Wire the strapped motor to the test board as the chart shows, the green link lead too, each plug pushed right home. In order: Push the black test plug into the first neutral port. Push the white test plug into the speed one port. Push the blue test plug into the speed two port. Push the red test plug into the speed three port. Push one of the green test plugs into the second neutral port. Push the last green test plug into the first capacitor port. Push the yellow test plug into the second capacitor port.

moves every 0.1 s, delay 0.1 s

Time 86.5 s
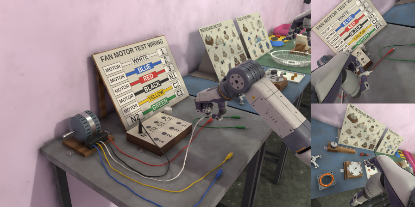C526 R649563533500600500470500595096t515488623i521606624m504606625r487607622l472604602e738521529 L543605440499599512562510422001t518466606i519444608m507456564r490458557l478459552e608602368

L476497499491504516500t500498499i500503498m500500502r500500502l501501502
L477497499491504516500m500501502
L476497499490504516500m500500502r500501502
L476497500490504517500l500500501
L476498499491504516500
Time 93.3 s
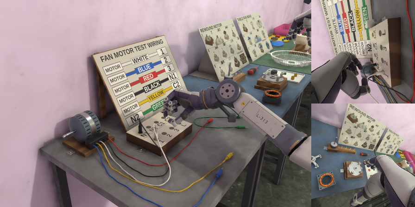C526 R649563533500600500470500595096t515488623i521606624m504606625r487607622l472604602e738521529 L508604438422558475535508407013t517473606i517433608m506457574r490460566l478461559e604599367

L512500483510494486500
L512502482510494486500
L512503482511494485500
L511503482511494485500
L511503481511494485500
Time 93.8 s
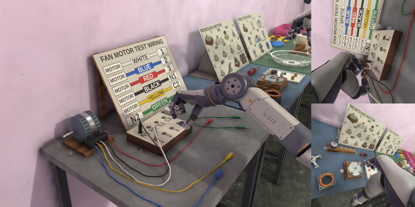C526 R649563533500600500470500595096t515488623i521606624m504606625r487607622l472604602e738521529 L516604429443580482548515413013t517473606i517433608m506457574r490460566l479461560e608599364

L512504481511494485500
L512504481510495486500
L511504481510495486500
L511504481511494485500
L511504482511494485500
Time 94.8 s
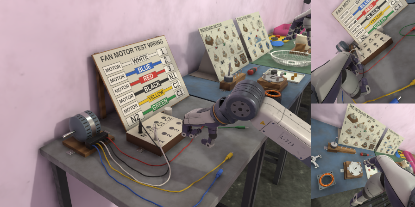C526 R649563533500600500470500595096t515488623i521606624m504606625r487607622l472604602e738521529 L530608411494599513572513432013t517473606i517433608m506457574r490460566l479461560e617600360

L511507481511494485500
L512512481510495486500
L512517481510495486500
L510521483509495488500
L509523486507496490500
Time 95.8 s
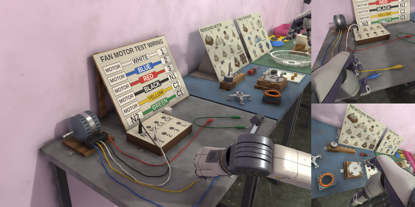C526 R649563533500600500470500595096t515488623i521606624m504606625r487607622l472604602e738521529 L541622397527587542584500446013t517473606i517433608m506457574r490460566l479461560e626603360

hold
L503504505
L507509510
L509512514
L509513515500499500500
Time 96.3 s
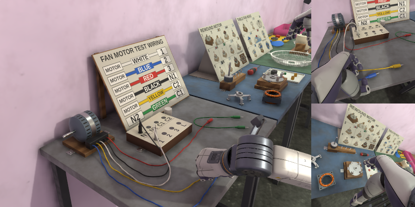C526 R649563533500600500470500595096t515488623i521606624m504606625r487607622l472604602e738521529 L543625400527587542584500446013t517473606i517433608m506457574r490460566l479461560e627604361

L507514511
L505515507
L503514503
L501511501
hold
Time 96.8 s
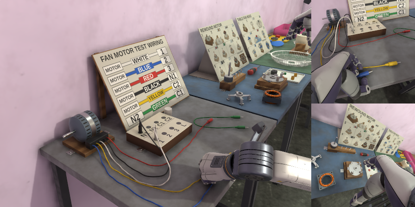C526 R649563533500600500470500595096t515488623i521606624m504606625r487607622l472604602e738521529 L546632404526587542585500447013t517473606i517433608m506457574r490460566l479461560e632607365

hold
hold
hold
Lt500495500i500505500
hold
hold
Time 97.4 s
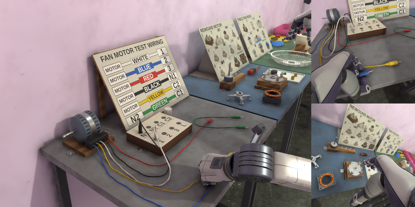C526 R649563533500600500470500595096t515488623i521606624m504606625r487607622l472604602e738521529 L546632404526587542585501447010t517471606i517435608m506457574r490460566l479461560e632607365

Lt500498500i500505500
hold
Lt500498500i500505500
Lt500498500i500505500
Lt500497500
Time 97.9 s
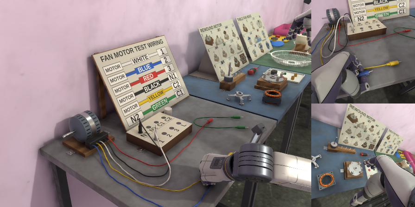C526 R649563533500600500470500595096t515488623i521606624m504606625r487607622l472604602e738521529 L546632404526587542585501447003t517467606i518440608m506457574r490460566l479461560e632607365

Lt500497500i500503500
Lt501498499i501504498
Lt501491495i502511494m500500498r500499498l500500498
Lt502485491i504516490m500500497r500500497
L500499500i503515491m500500497l501500497
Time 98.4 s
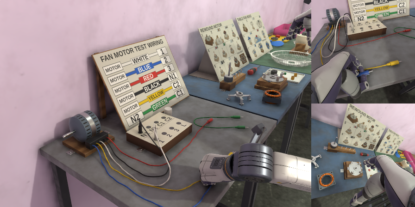C526 R649563533500600500470500595096t515488623i521606624m504606625r487607622l472604602e738521529 L546632404526587542585501447000t518465606i519443607m506457573r490460565l479461559e632607365

L500491500499501501500t501487493i503514492m500500497r500500497e498500500
L500481500498501502500t501489495i502512494m500500497r500500497l501500497
L500469501498501503500t500494497i501508496m500500497r500500497
L501460502497502505500t500497498i499505497m500500497r500500497l500500498
L498454504494503508500i497504498m500500497r500500497l500500498
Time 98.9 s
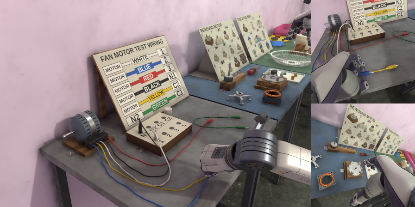C526 R649563533500600500470500595096t515488623i521606624m504606625r487607622l472604602e738521529 L546623404524589540584502445000t517465607i521444608m506457568r491460560l479461555e631606363

L495454509492505510500m500500497r499499498
L490466514491506512500i501504498m500499498l500499498
L487480518490506514500
L485490520490506515500r500498499l500499499
L485495521490506515500t500496498
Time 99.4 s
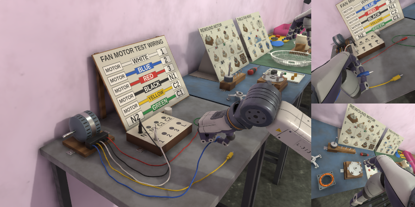C526 R649563533500600500470500595096t515488623i521606624m504606625r487607622l472604602e738521529 L541606410506597523577510437001t517466606i519444608m506456564r490459558l479460552e623601359

L484496522489506515500
L484497521489505514500
L484497521489506515500
L485497521490506515500
L485497522490506515500l500499500
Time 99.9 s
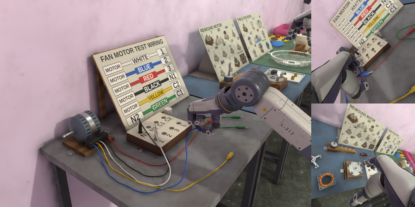C526 R649563533500600500470500595096t515488623i521606624m504606625r487607622l472604602e738521529 L530604421479598502565516426001t517466606i519444608m506456564r490458557l479459552e614599360

L484497521489506515500m500499499r500499499
L484497521489506515500l500499499
L485498521490506515500t500495498
L485498521490506515500
L485498520489506515500m500500499
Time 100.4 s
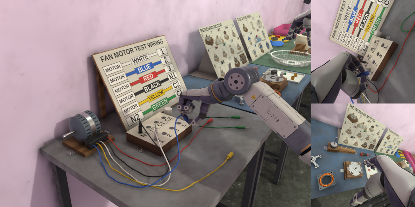C526 R649563533500600500470500595096t515488623i521606624m504606625r487607622l472604602e738521529 L522603430456589489553516417001t517466606i519444608m506455563r490457556l478458551e607598362

L484498520489506515500i501505497
L484499521490506515500
L485499520490506515500
L485499519489506515500
L485505517490506515500
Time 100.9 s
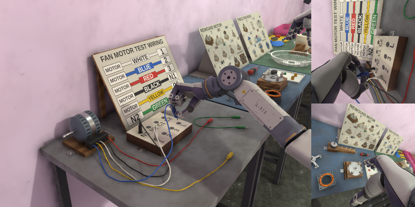C526 R649563533500600500470500595096t515488623i521606624m504606625r487607622l472604602e738521529 L513601441432571479540512409001t516466606i519444608m506455563r490457556l478458551e600596366

L486512514490505514500
L488520508492505512500
L491525503493504510500
L495524500495503507500
L497517499497502505500
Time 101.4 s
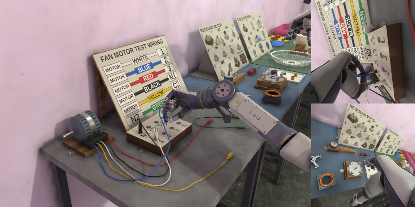C526 R649563533500600500470500595096t515488623i521606624m504606625r487607622l472604602e738521529 L506609445417551475531504405001t516466606i519444608m506455563r490457556l478458551e599598369

L498509499
hold
hold
hold
L500503500501500500500
L500506501503500500500
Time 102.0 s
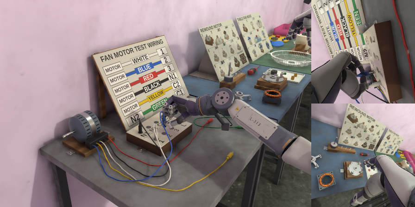C526 R649563533500600500470500595096t515488623i521606624m504606625r487607622l472604602e738521529 L505612445415548476530504405001t516466606i519444608m506455563r490457556l478458551e602600369

L500508501
L500508500502500501500
L500507500
L500505500
L500503500
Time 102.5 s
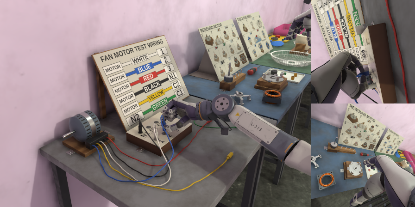C526 R649563533500600500470500595096t515488623i521606624m504606625r487607622l472604602e738521529 L505616446415548477530508405001t516466606i519444608m506455563r490457556l478458551e604602371

hold
hold
hold
L500503499t501491495i502509494m500500501l500501501
L500505499t502484491i503515490m500500502r500500501
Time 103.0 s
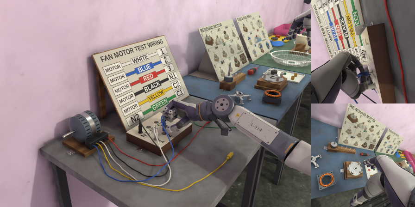C526 R649563533500600500470500595096t515488623i521606624m504606625r487607622l472604602e738521529 L505616446415548478529508405001t516466606i519444608m506455563r490457556l478458551e605602371

L500506499t502481489i502517488m500500501r499500500
L500506499t503481489l501500500
L500506499i503518487m500500499l501499499
L500506499500500499500
L500508498
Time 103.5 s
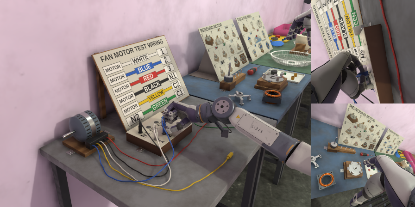C526 R650563533500600500470500595096t515488623i521606624m504606625r487607622l472604602e738521529 L505618445415547478529508405000t514464606i519444608m506455563r489457557l478458551e606603371

L500510498
L500512498
L500514498
L500515497
L501516497t507483491i504519486r500500499
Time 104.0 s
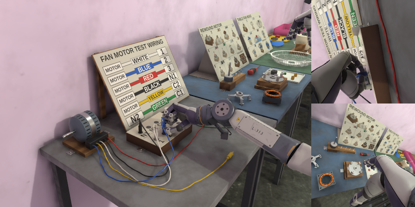C526 R650563533500600500470500595096t515488623i521606624m504606625r487607622l472604602e738521529 L505619445414547478529509405000t512463605i519444608m506455563r489457556l478458551e606604371

Lt508483490i503519487
L500513497
L500510498
L500507498
hold
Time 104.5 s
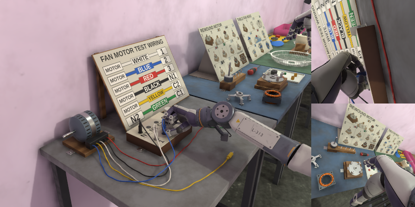C526 R650563533500600500470500595096t515488623i521606624m504606625r487607622l472604602e738521529 L505621445415548478529508405000t512463605i519444609m506455563r490457556l478458551e607604371

hold
hold
L500502499t504491496i501510494
L500500500t499500500i500501500
Lt500502500i500498500
Lt500504500i500496500
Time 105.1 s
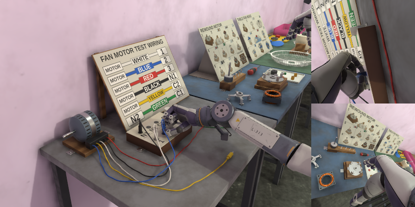C526 R649563533500600500470500595096t515488623i521606624m504606625r487607622l472604602e738521529 L505621445415548478529508405000t512464605i519443609m506455563r490457556l478458551e607604371

Lt501510500i499489499m500501503r500501502l500501501
Lt503510501i499489499m500501506r501503503l501503503
Lt504504501i499494499r500502506l500501504
L501498501t504500501m500500506r500501504l500501503
L507491502i500502500m500500505l500499504
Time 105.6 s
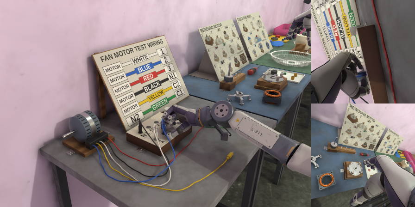C526 R649563533500600500470500595096t515488623i521606624m504606625r487607622l472604602e738521529 L505621445415548478529508405014t516473606i518432608m506456569r490460561l478460555e607604371

L513483503500500499500m500500504r500500502l501501504
L516472504502499496500i500501500m500500503r500500502l501501504
L517464505504498492500r500500502
L517464507507498488500r500500502
L516473508508497484500r500500502
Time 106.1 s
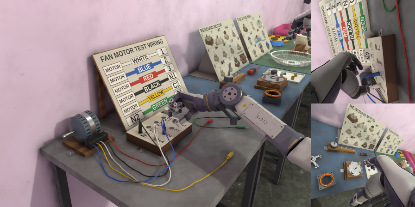C526 R649563533500600500470500595096t515488623i521606624m504606625r487607622l472604602e738521529 L514606447421558479532510406013t517473606i518433608m506456574r490460564l479461559e603600369

L514485510508497483500r500500502
L513494512508497483500
L512500512508497483500
L512502512509497483500
L512503512509496483500
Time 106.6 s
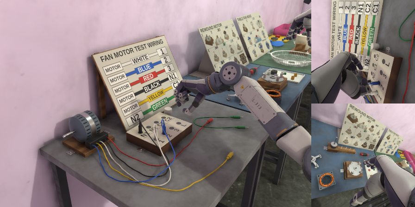C526 R649563533500600500470500595096t515488623i521606624m504606625r487607622l472604602e738521529 L521604453441580485540512409013t517473606i518433608m506456574r490460566l479461560e597599373

L512504511508496483500
L512504512508497483500
L512504512509497483500
L512504512509497483500
L512504511509497482500
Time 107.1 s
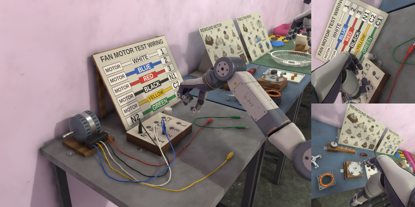C526 R649563533500600500470500595096t515488623i521606624m504606625r487607622l472604602e738521529 L529606460472596498550513414013t517473606i518433608m506456574r490460566l479461560e595602381

L512504511508497483500
L511505511508497483500
L511505512508497483500
L512505512509497483500
L512505511509497483500
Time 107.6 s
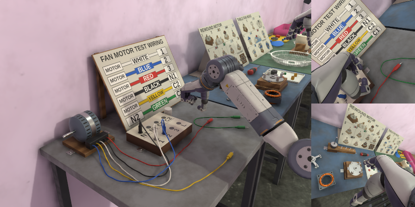C526 R649563533500600500470500595096t515488623i521606624m504606625r487607622l472604602e738521529 L537609467502599512558509419013t517473606i518433608m506456574r490460566l479461560e595605388

L512506511509496483500
L512510511508497484500e510510515
L512517511508497484500
L510521510507497486500
L509524508506498488500
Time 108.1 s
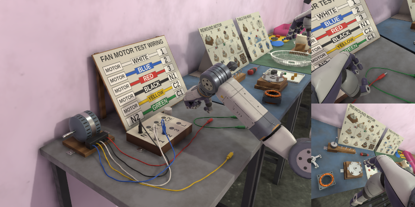C526 R649563533500600500470500595096t515488623i521606624m504606625r487607622l472604602e738521529 L543614473527593526564503423013t517473606i518433608m506456574r490460566l479461560e599609394

L507521506504499491500
L505516505503499494500
L503509503502499497500
hold
hold
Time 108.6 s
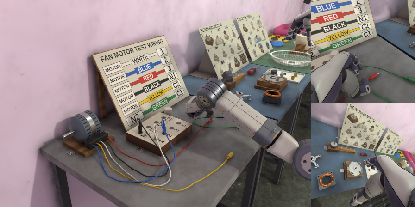C526 R649563533500600500470500595096t515488623i521606624m504606625r487607622l472604602e738521529 L547622476538587533565500424013t517473606i518433608m506456574r490460566l479461560e605612396

hold
L504504503500497500500
L509509506500493500500
L512512509500491500500
L513513509500491501500
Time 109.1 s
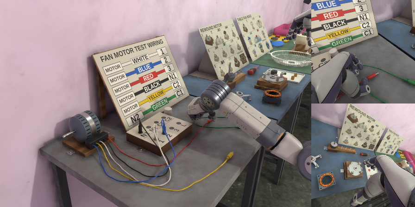C526 R649563533500600500470500595096t515488623i521606624m504606625r487607622l472604602e738521529 L549625478535587536571500430013t517473606i518433608m506456574r490460566l479461560e610615397

L510515507500494501500
L506515504500496500500
L502513502
L501510501
L500506500
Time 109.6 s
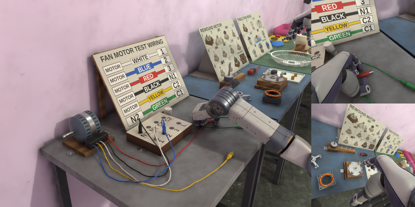C526 R649563533500600500470500595096t515488623i521606624m504606625r487607622l472604602e738521529 L552632480532587538576500435013t517473606i518433608m506456574r490460566l479461560e616617398

hold
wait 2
Lt500495500i500505500
hold
Li500505500
Li501505500
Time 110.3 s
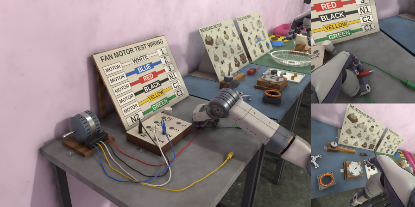C526 R649563533500600500470500595096t515488623i521606624m504606625r487607622l472604602e738521529 L552632480532587538576500435008t518470606i518437608m506456574r490460566l479461560e616617398

Li501505500
Lt500502500i501505500
Lt500494497i501507496m500500499r500500499l500500499
Lt501485493i502513492m500500497r500500497l500500497
Lt502482491i503515490l501500497
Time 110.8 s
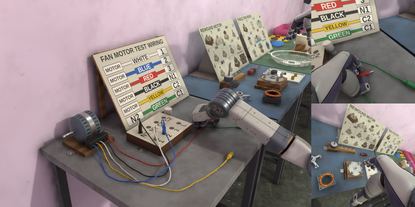C526 R649563533500600500470500595096t515488623i521606624m504606625r487607622l472604602e738521529 L552632480532587538576500435003t518468605i519444607m506456574r490460566l479461559e616617398

Lt501487494i501511494m500500497r500500497
L500496500500500501500t501489494i499510494m500500497r500500497l501499497
L500487500499500502500t501494497i500507497m500500497
L500475501498501503500t501495498i501506497m500500497r500500497
L501465501497501504500t501496498i501505498m500500497r500499497l500500498
